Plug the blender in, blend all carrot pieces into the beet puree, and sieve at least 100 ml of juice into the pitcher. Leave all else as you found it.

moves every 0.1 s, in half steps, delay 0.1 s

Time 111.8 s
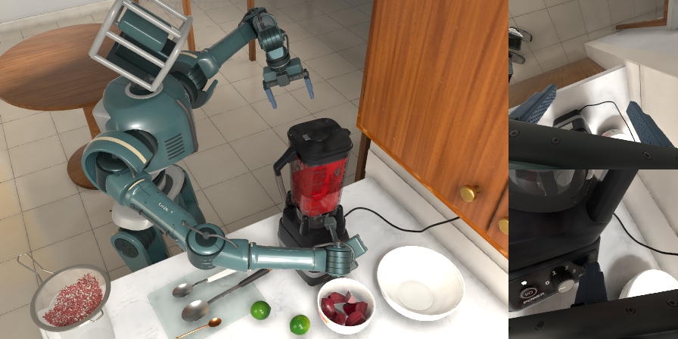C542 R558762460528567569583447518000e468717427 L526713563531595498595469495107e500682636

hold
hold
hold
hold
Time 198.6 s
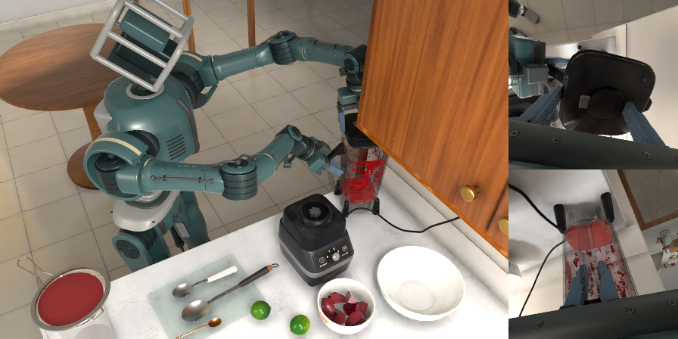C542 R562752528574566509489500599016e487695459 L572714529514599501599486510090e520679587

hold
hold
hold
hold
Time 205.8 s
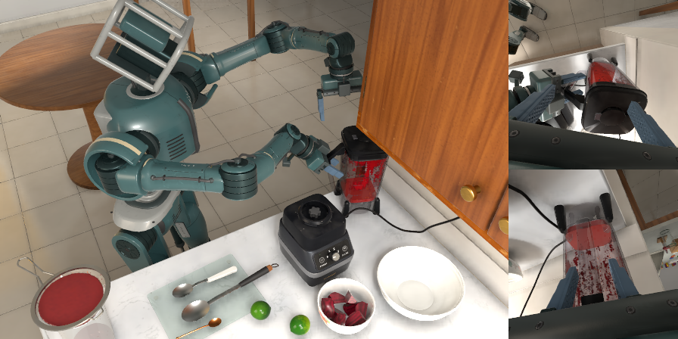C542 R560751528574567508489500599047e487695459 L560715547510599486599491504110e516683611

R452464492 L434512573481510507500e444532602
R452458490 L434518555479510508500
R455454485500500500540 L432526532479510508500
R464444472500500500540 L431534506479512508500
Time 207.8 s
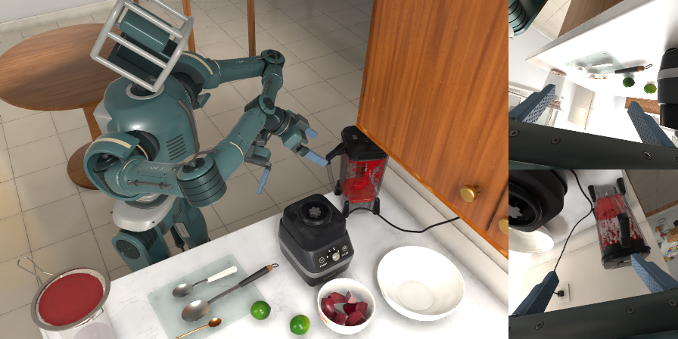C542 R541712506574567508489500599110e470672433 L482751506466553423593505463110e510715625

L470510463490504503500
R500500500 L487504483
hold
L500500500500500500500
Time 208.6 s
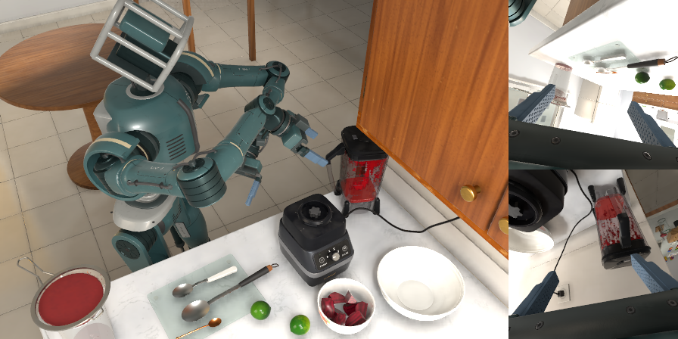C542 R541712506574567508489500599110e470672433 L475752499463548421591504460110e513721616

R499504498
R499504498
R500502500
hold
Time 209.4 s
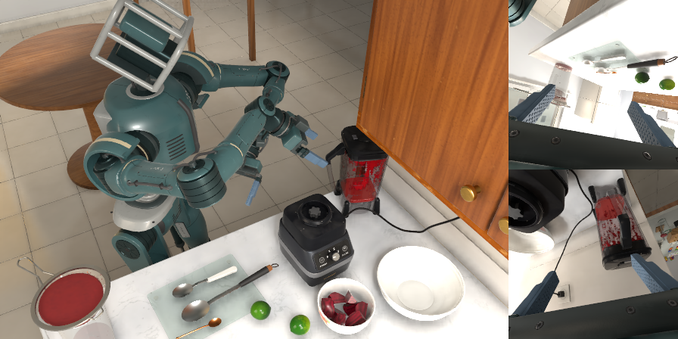C542 R541713506574567508489500599110e470673433 L475752499463548421591504460110e513721616

hold
hold
hold
hold
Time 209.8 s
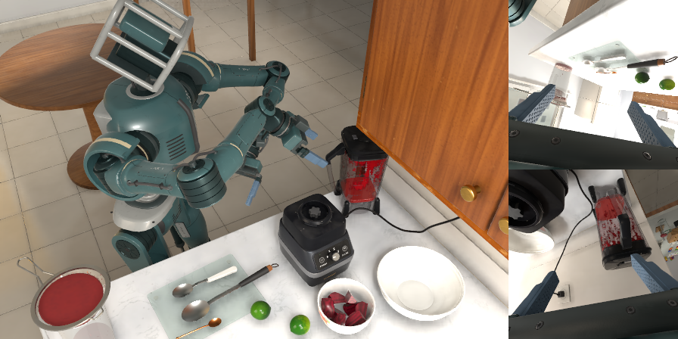C542 R541713506574567508489500599110e470673433 L475752499463548421591504460110e513721616

hold
hold
hold
hold
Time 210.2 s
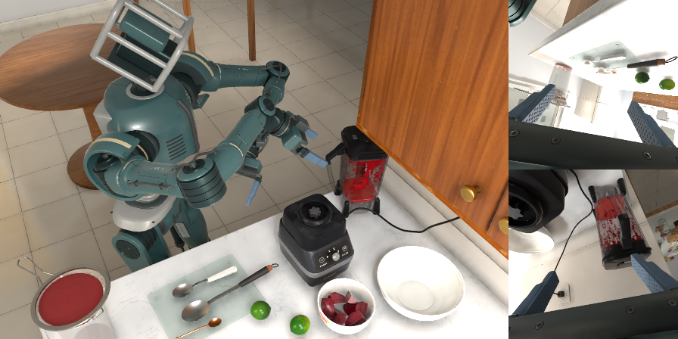C542 R541713506574567508489500599110e470672433 L475752499463548421591504460110e513721616

hold
hold
hold
hold
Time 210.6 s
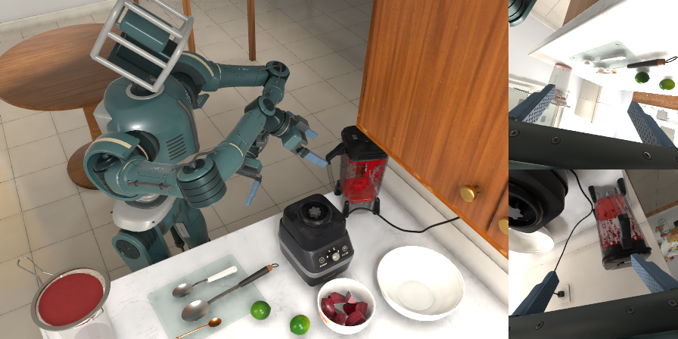C542 R541713506574567508489500599110e470672433 L475752499463548421591504460110e513721616

hold
hold
hold
hold
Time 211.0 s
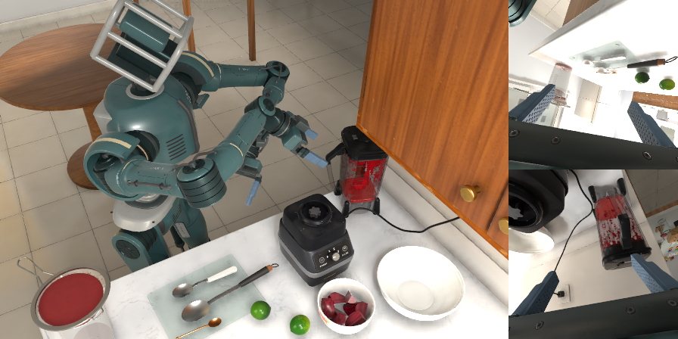C542 R541713506574567508489500599110e470672433 L475752499463548421591504460110e513721616

hold
hold
hold
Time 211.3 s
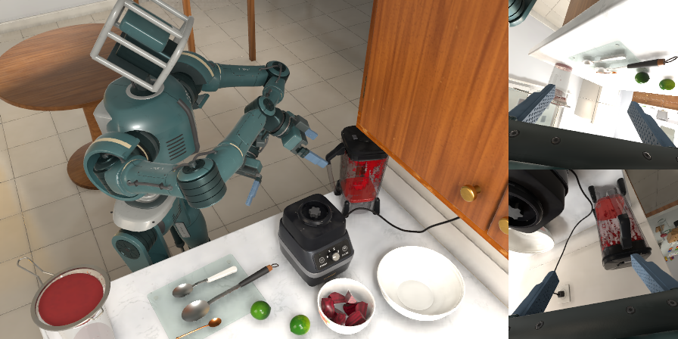C542 R541713506574567508489500599110e470672433 L475752499463548421591504460110e513721616

hold
hold
hold
hold
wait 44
done
